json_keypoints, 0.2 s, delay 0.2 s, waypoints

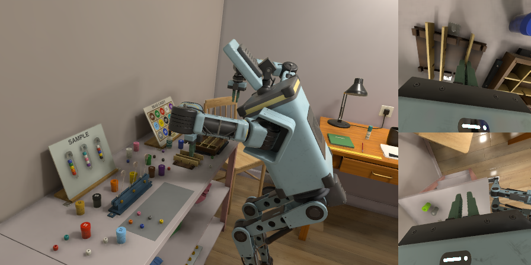R 380 -424 182, 0 -1 -100, -100 2 -1, 13. L 429 131 25, 0 0 -100, -1 -100 0, 3. Base. Camera -43 1348 677, 32 -87 -38, -92 -37 8
{"right": {"points": [379.2, -423.2, 302.4, 396.1, -424.2, 182.4, 363.4, -423.7, 182.3]}, "left": {"points": [430.1, 131.6, 145.1, 429.4, 120.0, 25.1, 429.6, 142.8, 25.1]}, "base": [0.0, 0.0, 0.000]}

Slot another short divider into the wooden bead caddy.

{"right": {"points": [378.7, -422.5, 302.7, 395.7, -423.6, 182.8, 362.9, -423.0, 182.6]}, "left": {"points": [429.6, 124.1, 171.7, 429.0, 114.1, 51.7, 429.3, 134.1, 51.7]}}
